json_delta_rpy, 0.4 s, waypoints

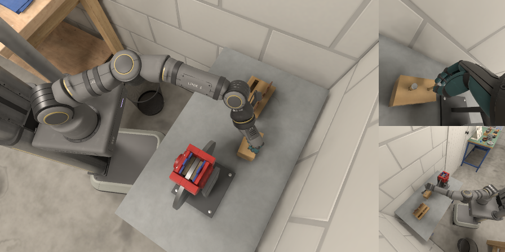R 673 -20 112, 0 0 -100, 58 -82 0, 6, tips 13 29 104, 20 47 105, 5 47 106. Base. Camera 554 -234 846, -12 33 -94, 99 12 -9

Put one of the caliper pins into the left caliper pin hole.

{"arm": {"position": {"x": -29.5, "y": 2.3, "z": 112.9}, "rotation": {"roll": 5.8, "pitch": -11.4, "yaw": -15.0}, "grip": 0.00, "thumb": {"thumb_x": 0.5, "thumb_y": 7.9, "thumb_z": -2.4}, "index": {"index_x": -1.0, "index_y": -4.0, "index_z": -1.5}, "middle": {"middle_x": -0.2, "middle_y": -5.0, "middle_z": -2.1}}, "base": {"forward": -0.1, "left": -0.1, "turn_left": 0.0}}
